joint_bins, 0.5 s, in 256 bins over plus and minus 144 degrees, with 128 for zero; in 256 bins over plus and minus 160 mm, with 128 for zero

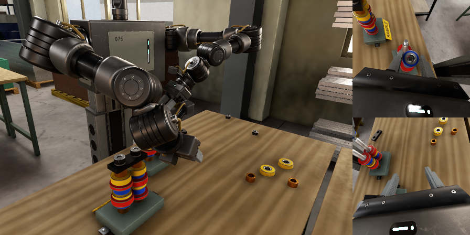R joints 98 26 -120 60 -43 64 -145, 618 -169 187, -26 70 -67, 93 36 0, 69. L joints 95 23 -103 125 -31 2 -95, 362 -51 207, -19 -72 -67, -96 26 -1, 43. Torso joints 756. Base. Camera 1010 -574 518, -67 64 -37, 68 73 2

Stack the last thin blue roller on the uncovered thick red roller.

128 128 128 128 128 128 128 160 123 127 125 126 130 125 122 77 128 128 128 128
